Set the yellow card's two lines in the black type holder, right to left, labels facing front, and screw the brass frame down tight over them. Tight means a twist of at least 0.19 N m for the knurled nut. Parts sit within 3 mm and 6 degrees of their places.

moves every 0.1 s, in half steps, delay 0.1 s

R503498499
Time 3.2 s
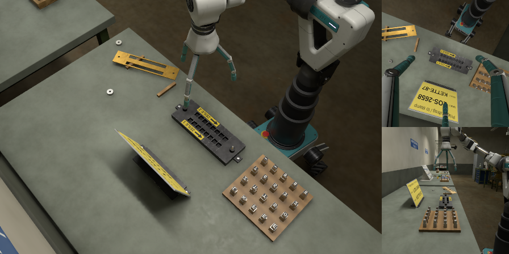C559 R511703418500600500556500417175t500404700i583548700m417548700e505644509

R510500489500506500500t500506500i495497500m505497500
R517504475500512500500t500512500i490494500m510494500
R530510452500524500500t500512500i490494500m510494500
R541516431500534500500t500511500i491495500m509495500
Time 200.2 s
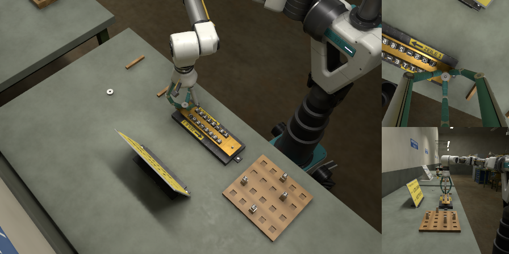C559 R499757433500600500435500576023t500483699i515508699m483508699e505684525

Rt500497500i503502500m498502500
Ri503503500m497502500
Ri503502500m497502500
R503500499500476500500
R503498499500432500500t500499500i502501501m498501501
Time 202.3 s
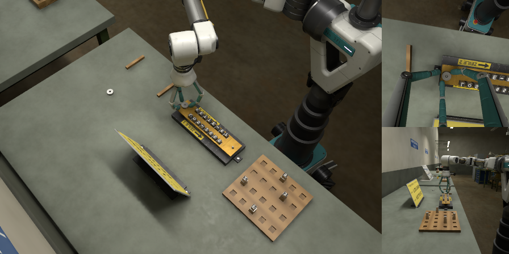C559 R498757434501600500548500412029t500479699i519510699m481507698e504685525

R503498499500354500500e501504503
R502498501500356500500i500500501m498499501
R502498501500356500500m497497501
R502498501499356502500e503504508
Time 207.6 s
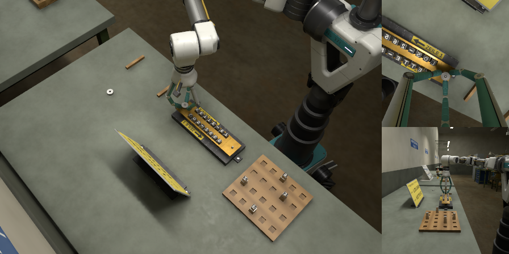C559 R499757433500600500430500571024t500482699i515510699m484509699e505684525

Rt500491500i508504500m492504500
Ri509505500m491505500
Rt500492500i509504500m492505500
Ri506503501m495504501
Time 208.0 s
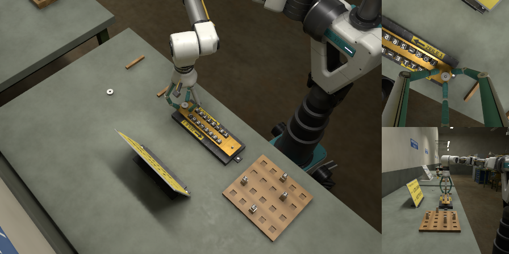C559 R499757433500600500430500571042t500473699i523514699m476513699e505684525

R503494499t500499500i502501500m499501500
R503482499t500506499i494496499m507496499e503486504
R503470499t500511498i487493497m512493497e503484504
R503460499t500511498i486492497m514492497
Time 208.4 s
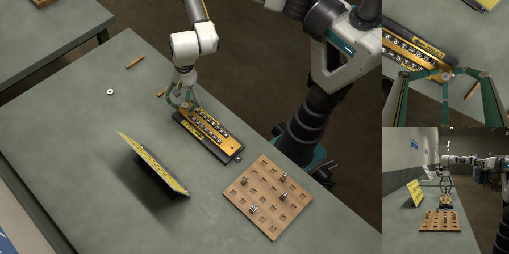C559 R499756433501600500430500571036t500476698i521512698m479512698e505684525

R503466499t500496502i504502502m495503502
R501476498t500492502m491505503
hold
hold
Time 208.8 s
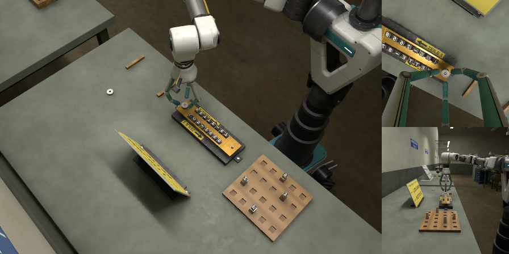C559 R499752433500600500430501571037t500475699i521512699m479512699e505681525

Ri501501500
hold
R499496502
R486494506
R467490513500496500500
R444490519500468500500
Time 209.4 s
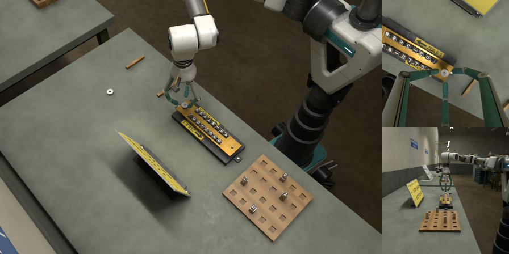C559 R496751434501600500429500571039t500474699i523513699m478513699e505681525

R429492523499436502500
R421496525499406502500e505506516
R418498526499390502500
R418496526502382501500
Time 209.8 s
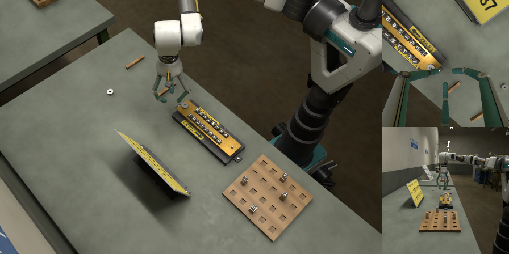C559 R484750438500600499406501534039t500474699i523513699m478513699e506682527

R418496526502378501500
R420498527501376503500
R420498527499376502500e500504500
R419498529499378502500
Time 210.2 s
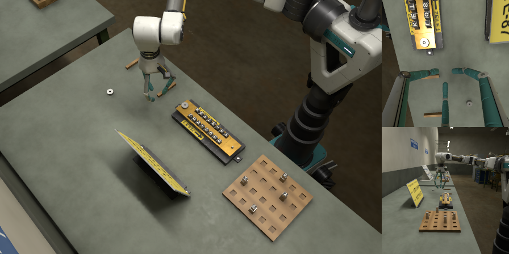C559 R470750442500600500406500466039t500474699i523513699m478513699e505684527

R418496526500378500500
R418498526500378500500
R418498526499376502500
R418498526499376502500e494502481
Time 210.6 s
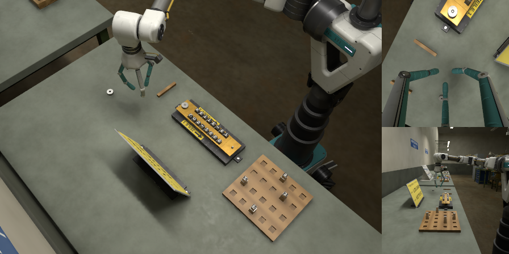C559 R457750446501600500441500419039t500474699i523513699m478513699e505684525

R420496527501376503500e491498473
R418496526501378503500
R419496525501378503500
R420500527499378502500
